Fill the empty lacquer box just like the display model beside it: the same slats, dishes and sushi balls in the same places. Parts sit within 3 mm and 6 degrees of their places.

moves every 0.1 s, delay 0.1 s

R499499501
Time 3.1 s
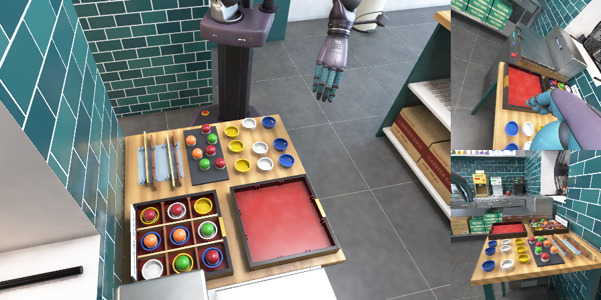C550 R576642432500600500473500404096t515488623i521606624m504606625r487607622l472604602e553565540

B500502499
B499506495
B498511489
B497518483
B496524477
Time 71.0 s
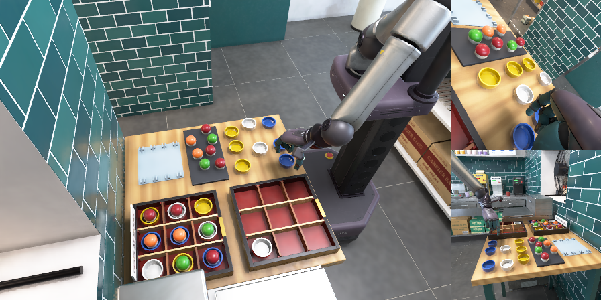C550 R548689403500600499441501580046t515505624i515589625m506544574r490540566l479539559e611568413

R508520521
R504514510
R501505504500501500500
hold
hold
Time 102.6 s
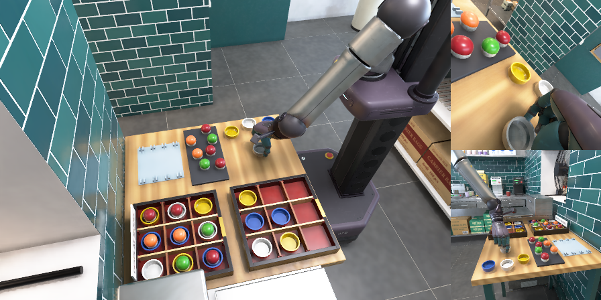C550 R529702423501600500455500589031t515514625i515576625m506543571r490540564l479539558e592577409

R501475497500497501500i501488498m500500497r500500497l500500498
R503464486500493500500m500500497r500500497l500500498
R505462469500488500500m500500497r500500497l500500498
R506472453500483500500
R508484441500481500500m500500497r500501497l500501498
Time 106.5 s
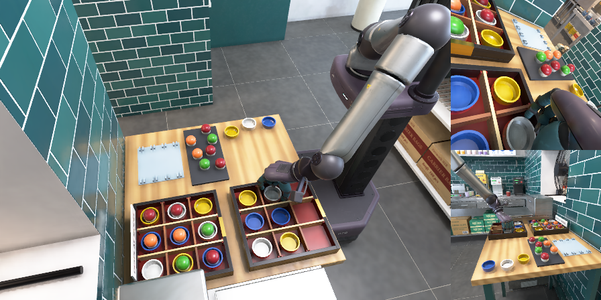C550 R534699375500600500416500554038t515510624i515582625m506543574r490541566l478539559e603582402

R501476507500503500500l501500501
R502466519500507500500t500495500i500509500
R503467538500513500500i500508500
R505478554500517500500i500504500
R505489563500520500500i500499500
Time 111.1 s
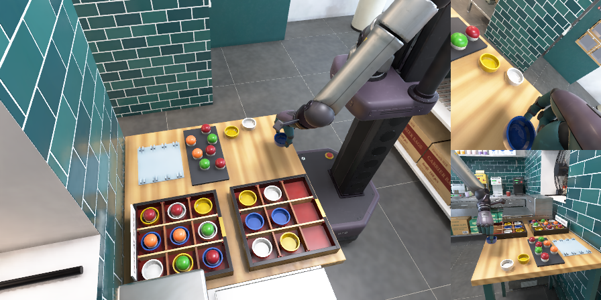C550 R547689420500600500462500593031t515515624i515577625m506545563r490542556l478542551e607565416

R513500434500485500500
R513500435500485500500e509512486
R514499435500485500500
R513499435499485500500
R513499435499485500500
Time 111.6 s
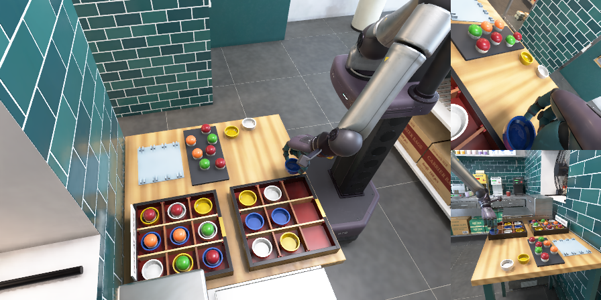C550 R552689392500600501443500582031t515516624i515577625m506545562r490542556l478542551e612570410

R513499435499485500500
R513499435499485500500
R514499435499485500500
R514500436500485500500
R513500438500486500500
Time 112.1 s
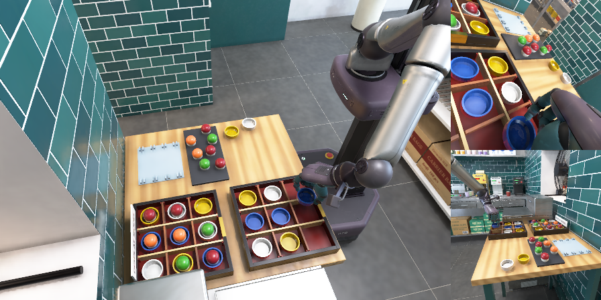C550 R558689364500600500426500568031t515516624i515577625m506545563r490542556l478542551e615578403

R511502445499488500500
R509505456499491500500
R506506472
R504504486
hold
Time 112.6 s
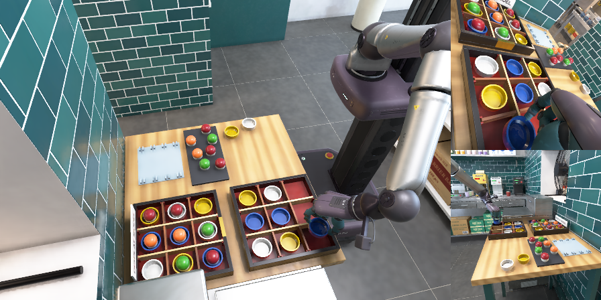C550 R562690342500600500416500555031t515516624i515577625m506545562r490542556l478542551e616588396

hold
hold
R499509500
R498519499
R498523499
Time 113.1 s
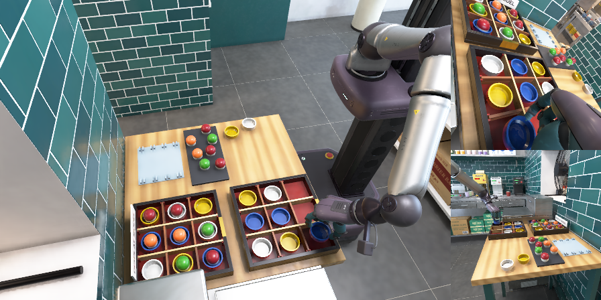C550 R563692341500600500416500555031t515516624i515577625m506545562r490542556l478542551e616590396

R499519500
R500512501
R501507502t501509499i501491499r500501500
Rt500503500i500497500
Rt500499500i500501500r500499500
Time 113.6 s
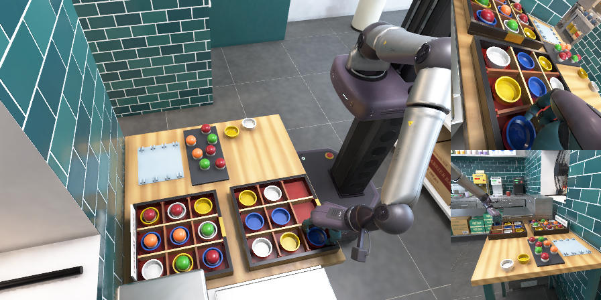C550 R562699340500600500416500555031t515515624i515577625m506545562r490543556l478542551e615595393

Rt500497500i500503500r500499500
Rt500495500i500505500
Rt500496500
Ri500502500m500499503r500499502l500499502
Rm500498507r500499504l500499503
Rm500498507l501498506
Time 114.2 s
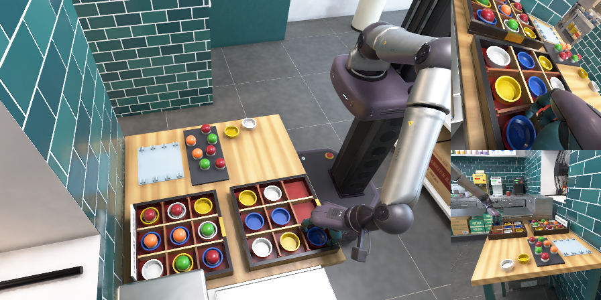C550 R562699340500600500416500555039t515510624i515583625m506544564r490541557l478541552e615595393

Rm500499507r500499506l500499504
Rm500500505l500500503
Rr500500504l500500502
Rt500501500m500501502r500500502
Rr500500502
Rl500500501
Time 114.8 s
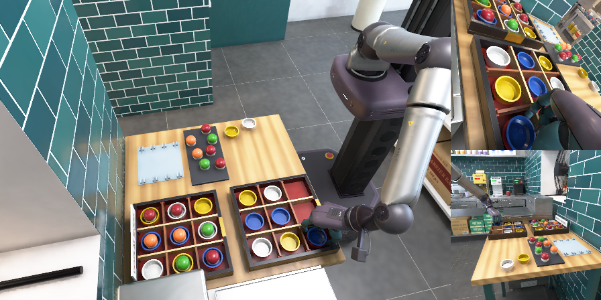C550 R562699340500600500416500555038t515510624i515583625m506544574r490540565l478540558e615595393

R499490503500501500500
R498474507500502500500
R493465520500506500500t500494500i500506500l501499501
R488468538500512500500
R482479554500517500500i500505500
R478489563500519500500
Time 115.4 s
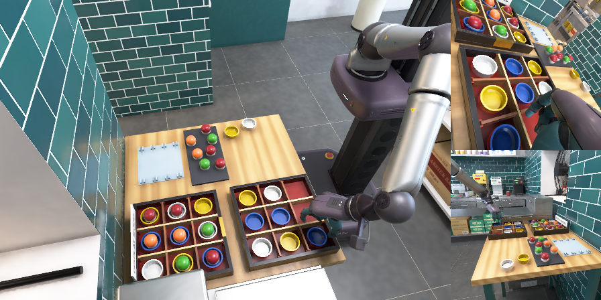C550 R560691345500600500420500560044t515506625i515587625m506544574r490540566l479539559e615587397

R477495567500519500500e486477517
R477499567500519500500
R477499567501519500500
R477499567501519500500
R478499567501520500500
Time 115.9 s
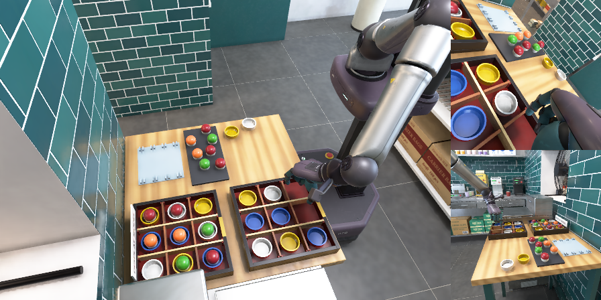C550 R550688372500600499439501579047t515505625i515589625m506544574r490540566l479539559e610577405

R478499567500520500500
R477500567500519500500
R477499567500519500500
R477499567500519500500
R478499567500520500500
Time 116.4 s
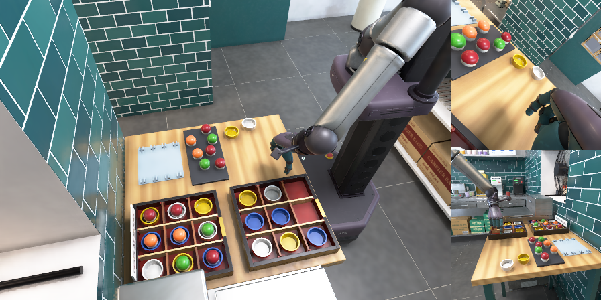C550 R540688400500600499463501593047t515505625i515589625m506544574r490540566l479539559e603572410

R478500567501519500500
R478499567501519500500
R478499566501519500500
R477499566500519500500e468500517
R478502565500519500500
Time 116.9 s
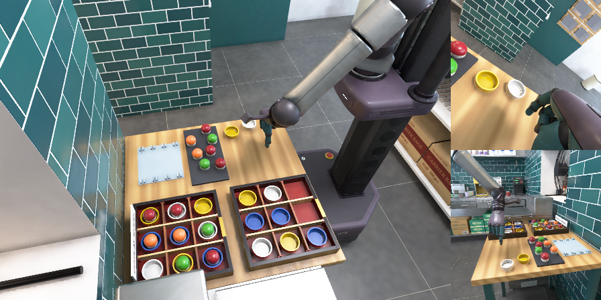C550 R530688428500600500491500600047t515505625i515589625m506544574r490540566l479539559e592570416

R478506564500519500500
R483512554500516500500
R488520539500511500500
R493520522500506501500
R497514510
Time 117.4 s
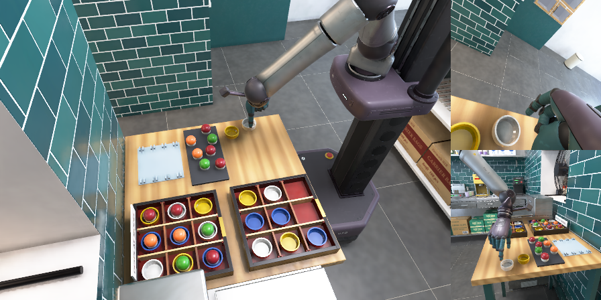C550 R522692452501600500516500599047t515505625i515589625m506544574r490540566l479539559e578574421

R500506504
R501501502
hold
hold
R501506500
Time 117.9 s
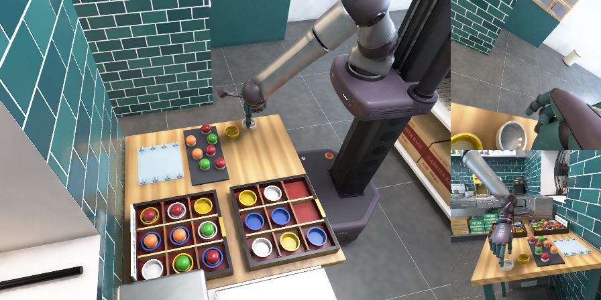C550 R521696454500600500518500598047t515505625i515589625m506544574r490540566l479539559e575576421

R501513500
R501518500
R500517501t500506500i500494500
R500512501t500512500i500488500
R500507501i500488500
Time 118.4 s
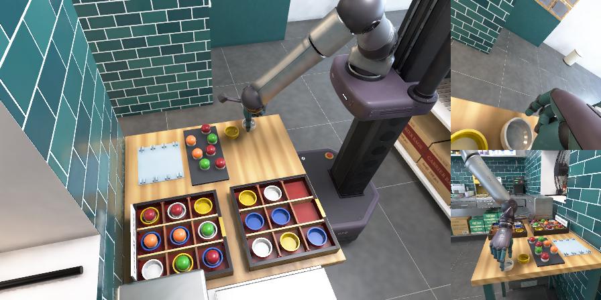C550 R521701454500600500518500598042t515507625i515586625m506544574r490540566l479539559e573580419

Rt500501500i500499500
Rt500504500i500496500m500500499r500500499l500500499
Rt501509499i501491499m500500497r500500497l500500497
Rt501511499i501488499
Rt501512498i501487498m500500497r500500497l501500497
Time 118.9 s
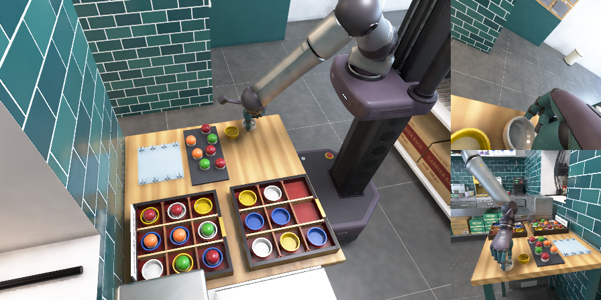C550 R521702454500600500518500598031t515515625i515578625m506544572r490540564l479539558e572581419

Rm500500497r500500497l501501498
R502490499500499500500t500512498m500500497r500500497l501501498
R503473495500496500500m500500497r500500497l500500498
R508462483500491500500
R515462466500485500500m500500497r500501497l500500498
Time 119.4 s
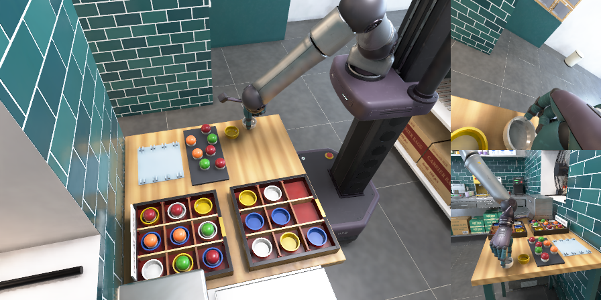C550 R521698453500600500516500599030t515515624i515577625m506544568r491540560l479540554e574579419

R521473450500480500500
R524485440500477500500m500500497l500501498
R526494437500477500500r499501499e535491489
R526499435500476500500
R527500435500477500500m500501498r499501499l500501499
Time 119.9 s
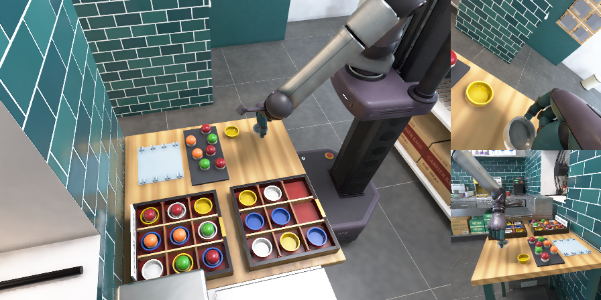C550 R530689431500600500486500599030t515515624i515577625m506544564r490541557l479541552e591570417

R527500434500476500500
R527499435500476500500
R527499434499476500500r500502499
R527499435499477500500
R527499435499477500500
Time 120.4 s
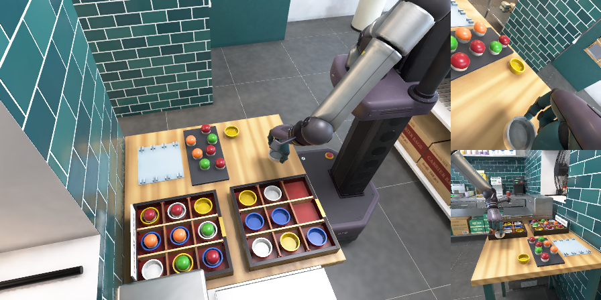C550 R541689403500600500453500588031t515515624i515577625m506545562r490543556l478542551e603570412

R527499435500477500500
R527499435500476500500
R527500435500477500500
R526500437499477500500
R523502444499480500500
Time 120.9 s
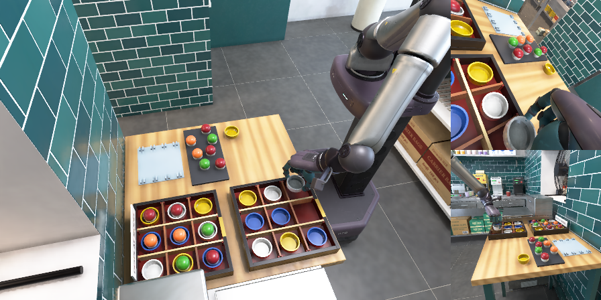C550 R552689375500600500426500568031t515515624i515577625m506545562r490543556l478542551e613573407

R518505455499486500500
R513506470500492500500
hold
hold
hold
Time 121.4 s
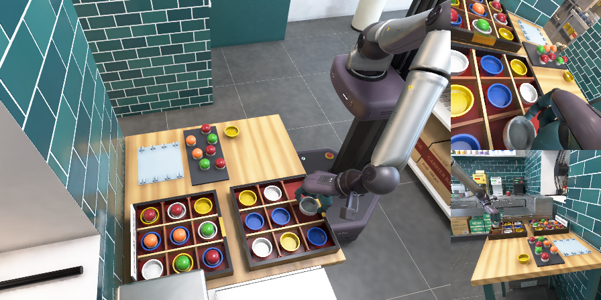C550 R559691360500600501416500555031t515515624i515577625m506545562r490543556l478542551e616579403

R500499501499500500500
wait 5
R500499501
hold
hold
R499510501
R499520501e494513491
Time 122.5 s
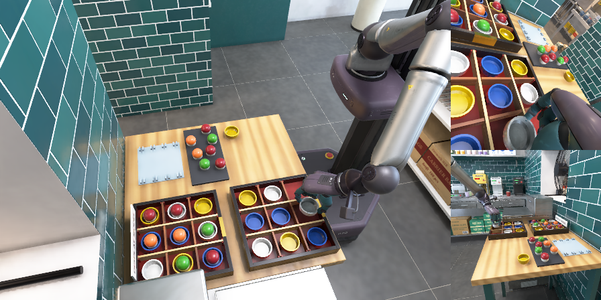C550 R558691360500600500416500555031t515515624i515577625m506545562r490543556l478542551e616579403

R499524501
R500520501
R500513501
R500507502t499509499i501491499
Rt500503500i501497500
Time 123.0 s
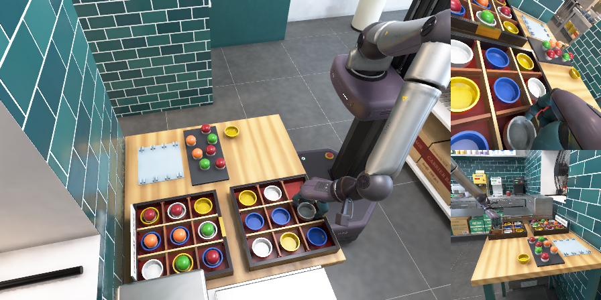C550 R558699360500600500416500555031t515515624i515577625m506545562r490543556l478542551e615583399

Rt500499500i500501500
Rt501497500i500503500
Rt501496500i500505500
Ri500504500
Rt500498500m500499503r500499502l500499501
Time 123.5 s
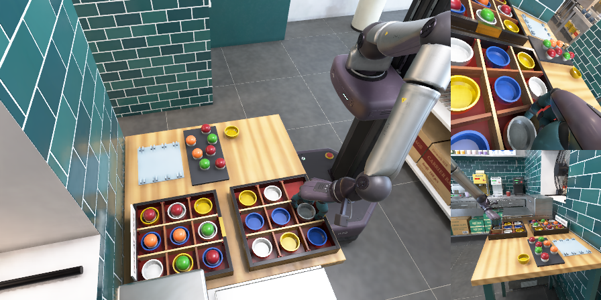C550 R558700360500600500416500555037t515511624i515581625m506545562r490543556l478542551e615584399

Rm500499506r500496504l501498505
Rr500499505l500499504
Rm500500506r500499503l501498504
Rm500500506r500501504l500499504
Rm500500505l501499504
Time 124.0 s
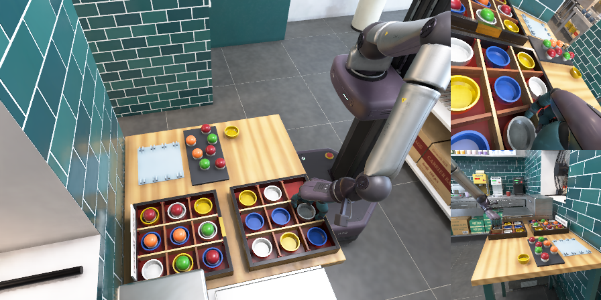C550 R558700360500600500416500555038t515510624i515583625m506544570r490541561l478539556e615584399

Rr500501503
Rr500500502
Rm500500501
R499490503r500499501
R497474506500502500500r500499501
R490464518500505500500t500494500i500506500
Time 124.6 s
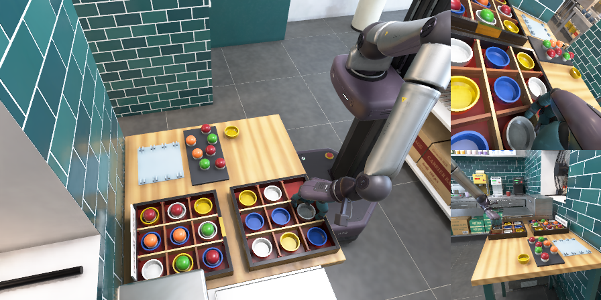C550 R558698360500600500416500555038t515510624i515583625m506544574r490541565l479539559e615583399

R480467535500508500500
R470478550500511500500i500505500
R464489558500513500500
R463495560500513500500
R463499561500513500500
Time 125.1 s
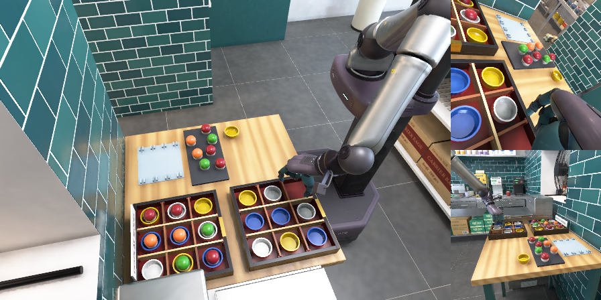C550 R547688376500600500425500566047t515504624i515589626m506544574r490540566l479539559e611574407

R463500561500513500500
R463499561500513500500
R463499561501513500500
R463499561501513500500
R463499562500514500500
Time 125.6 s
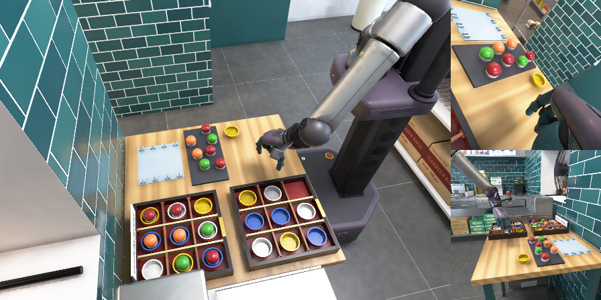C550 R531688402500600500438500579047t516504624i515589626m506544574r490540566l479539559e602570412

R463499562500514500500e468500513
R463499562500513501500e467502514
R463499561500513501500
R463502560500513501500
R464505558500513500500
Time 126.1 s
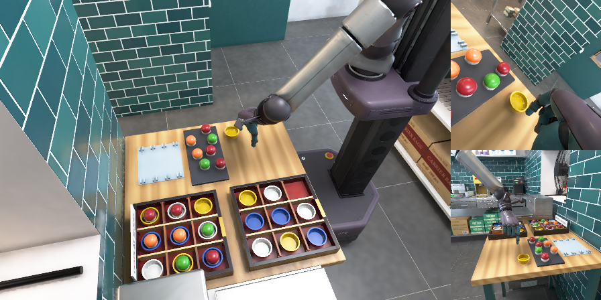C550 R515688427500600500455500589047t516504624i515589626m506544574r490540566l479539559e589570417

R470512550500511500500
R479520536500508500500
R489521521
R496514510
hold
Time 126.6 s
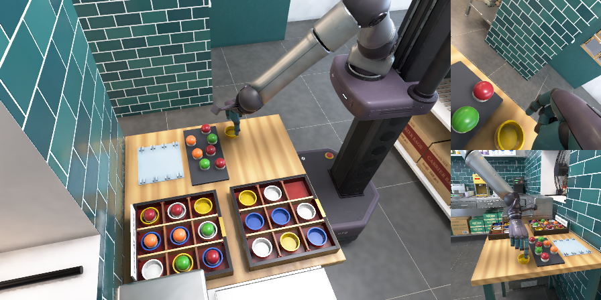C550 R504695444501600500467500594047t516504624i515589626m506544574r490540566l479539559e576576420

hold
R501500501
hold
hold
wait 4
R501506500
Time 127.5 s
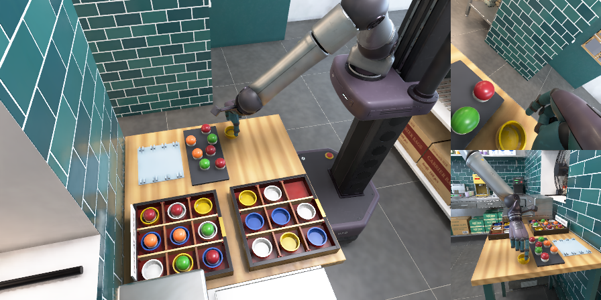C550 R504696444500600500467500594047t516504624i515589626m506544574r490540566l479539559e575578420

R501513500
R501518500
R501517500t500507500i500495500
R501512501t500513500i500489500
R501507501i500489500
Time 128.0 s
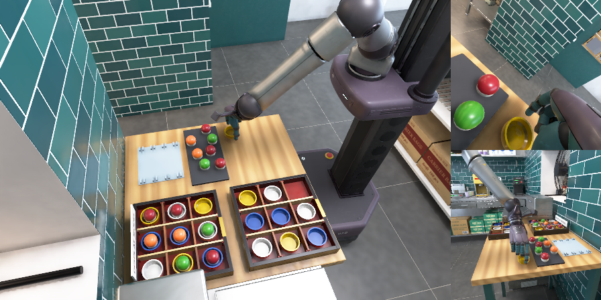C550 R504701443500600500467500594042t515508624i515586626m506544574r490540566l479539559e573581418

Rt500501500i500499500
Rt500505500i501495500m500500498r500500499l500501499
Rt500509499i501491499m500500497r500500497l500500498
Rt501511499i501489499m500500497l501500497
Rt501512498i501488498m500500497r500500497l501501497
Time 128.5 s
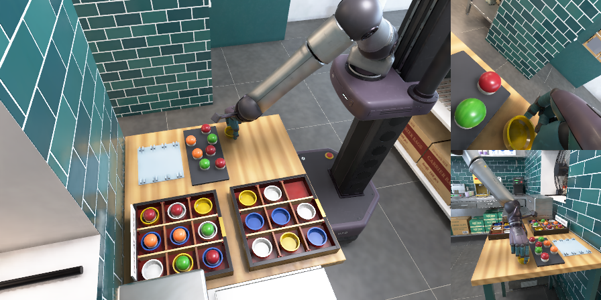C550 R504703444500600500467500594030t515516624i516579626m506544572r490540564l479539558e573583417

Rm500500497r500500497l501501497
R501490500m500500497r500500497
R503475498500498500500m500500497r500500497l500500498
R510464489500495500500
R521463475500490500500t500512499m500500497r500501497l500500498
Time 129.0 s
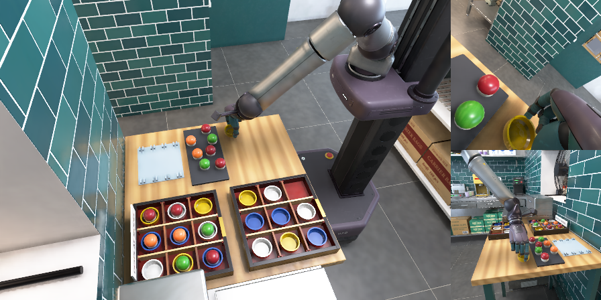C550 R505698443500600500466500594030t516516624i516578625m506544567r490540559l479540554e574581418

R530472462500487500500
R537483454500485500500m500500497l500501498e539480495
R540492451500485500500e536487492
R541497449500485500500t501512498m500501498r499501499e535491491
R541499448500485500500e534494490
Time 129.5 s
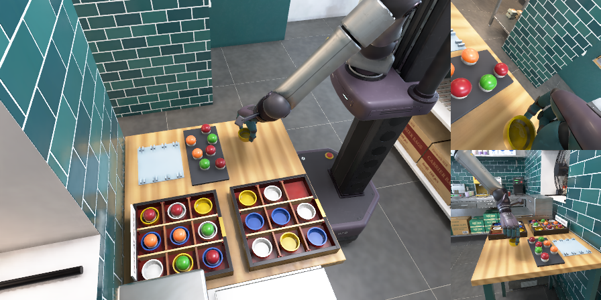C550 R518689426500600500448500586030t515516625i516578625m506544564r490541557l479541551e589570417

R541499448500485500500
R541499449500485500500r500502499l500501500
R541500449500485500500
R542500449499485500500
R541499449499485500500
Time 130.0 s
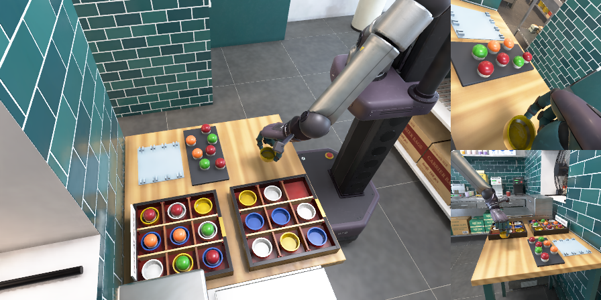C550 R535689404500600500431500572030t515516624i516578625m506545563r490543556l478542551e603568413

R541499450500485500500
R539500451500486500500
R535502457500488500500
R528506466499492499500
R519507478499495499500
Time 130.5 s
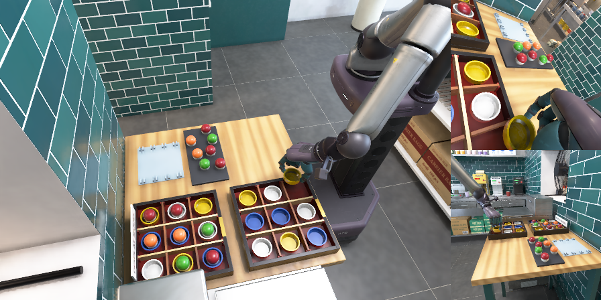C550 R551690384500600500418500557030t515516624i516578625m506545563r490543556l478542551e614569411

R509505489
R503501496500499500500
hold
hold
hold
R500510501
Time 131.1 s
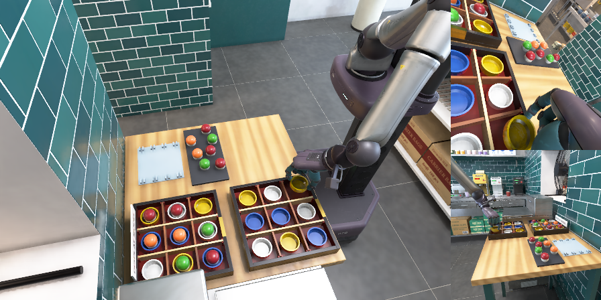C550 R555691379500600500416500555030t515516624i516578625m506545563r490543556l478542551e616571409

R500519501
R500524501
R500519501
R501512501
R501507501t501509499i500491499
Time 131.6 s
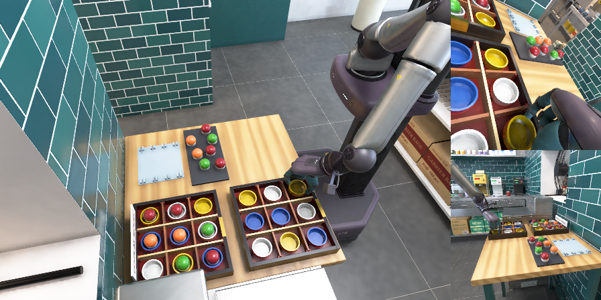C550 R554698379500600500416500554030t515516624i516578625m506545563r490543556l478542551e616575405

Rt500503500i500497500
R500500500t500499500i500501500
Rt500497500i501503500
Rt500495500i501504500
Ri500503500
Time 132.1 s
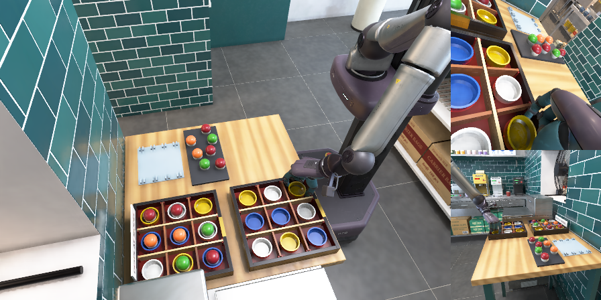C550 R554700379500600500416500555034t515514624i516581625m506545563r490543556l478542551e616577404

Rm500499504r500499502l500499501
Rm500499506r500500504l500500503
R501499501l500500503
Rt500498500m500500503r500500502
Rr500499501
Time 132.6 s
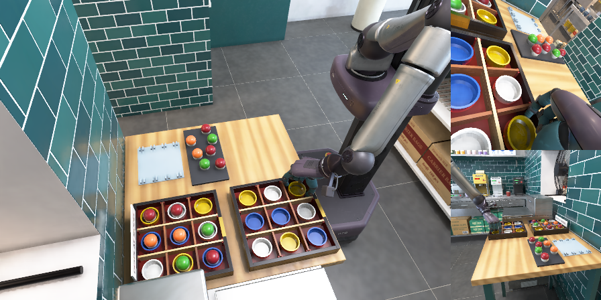C550 R554700379500600500416500555037t515511624i515583625m506544569r490543560l478542554e616577404

Rr500499501l500499501
Rr500499501
hold
Rr500499501l501499501
R499490502
R495474504t500497500e497483514
R483464509500499501500e492477520
R466466517500498501500t499500500m500500502r500500502l500500502
R450477524t500501500m500500504r500499503
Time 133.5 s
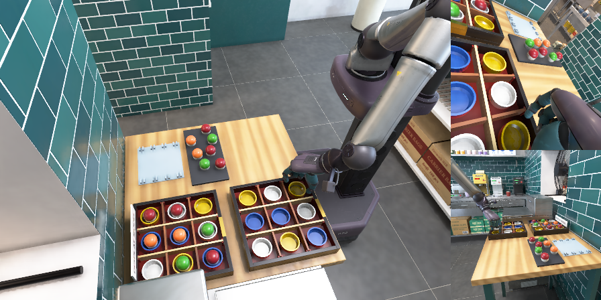C550 R553693380500600500416500554040t515509624i515583625m506544569r490541561l478540556e615572408

R441488529501497501500r500499503l501499502
R437495530501497501500t500505500i499495500m500500503r500499503l501499502
R437499531501497501500r500500502
R437500530500497501500t500504500i500496500l500500501
R437499530500497501500i500498500
